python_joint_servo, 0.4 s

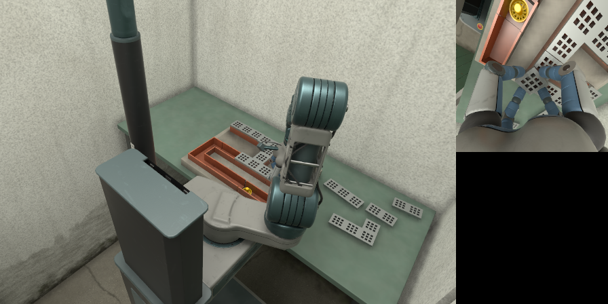R joints 65 -95 -2 138 1 43 40, 351 -23 96, 1 0 -100, 99 -17 1, 43, tips 0 -32 157, 31 0 157, 0 31 157, -31 0 157. Torso joints 565. Base. Camera -361 -329 857, 59 47 -66, 66 -75 6
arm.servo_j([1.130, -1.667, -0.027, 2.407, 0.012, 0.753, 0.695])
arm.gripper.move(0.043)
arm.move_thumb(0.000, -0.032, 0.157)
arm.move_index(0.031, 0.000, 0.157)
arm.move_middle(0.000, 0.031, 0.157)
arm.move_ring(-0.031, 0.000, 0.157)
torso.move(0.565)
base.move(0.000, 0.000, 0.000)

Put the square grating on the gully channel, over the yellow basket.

arm.servo_j([1.140, -2.077, -0.039, 2.429, 0.003, 0.750, 0.814])
arm.gripper.move(0.029)
arm.move_thumb(0.000, -0.023, 0.154)
arm.move_index(0.017, 0.000, 0.151)
arm.move_middle(0.000, 0.016, 0.151)
arm.move_ring(-0.017, 0.000, 0.151)
